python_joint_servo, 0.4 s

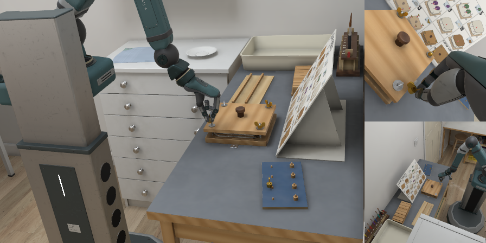R joints 89 34 135 -26 -10, 79 -435 97, -10 0 -99, 16 -99 -1, 0, tips 15 42 124, 17 54 126, 6 45 63. Torso joints 723. Base. Camera -1109 -851 711, 83 35 -44, 34 -93 -12
arm.servo_j([1.547, 0.591, 2.359, -0.448, -0.170])
arm.gripper.move(0.000)
arm.move_thumb(0.015, 0.042, 0.124)
arm.move_index(0.017, 0.054, 0.126)
arm.move_middle(0.006, 0.045, 0.063)
torso.move(0.723)
base.move(0.000, 0.000, 0.000)

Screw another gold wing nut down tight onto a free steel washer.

arm.servo_j([1.544, 0.591, 2.359, -0.447, -0.167])
arm.move_thumb(0.018, 0.055, 0.120)
arm.move_index(0.019, 0.040, 0.121)
